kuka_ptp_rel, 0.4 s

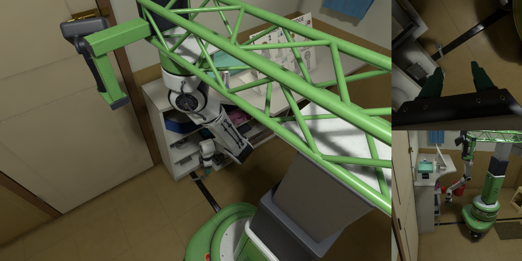R joints 136 33 -135 68 -149 48 101, 450 -167 369, 1 0 -100, -87 49 0, 60. Torso joints 362. Base. Camera -92 295 1587, 52 -38 -77, -63 -78 -4

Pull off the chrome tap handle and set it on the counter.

SET_torso({t1 -35.3})
